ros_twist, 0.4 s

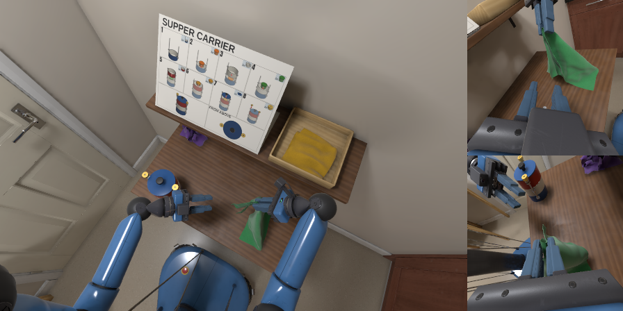R 476 -66 261, -17 68 -72, 97 -1 -23, 12. L 404 95 230, 57 -73 -37, -77 -34 -53, 28. Base. Camera 293 -51 1037, 36 17 -92, 47 -88 2

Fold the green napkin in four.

right_twist: {linear: {x: 0.001, y: 0.000, z: 0.001}, angular: {x: 0.02, y: 0.02, z: 0.00}}
right_gripper: {position: 0.007}
left_twist: {linear: {x: -0.008, y: -0.027, z: -0.052}, angular: {x: -0.38, y: 0.36, z: 0.23}}
left_gripper: {position: 0.028}
cmd_vel: {linear: {x: 0.000, y: 0.000}, angular: {z: 0.000}}
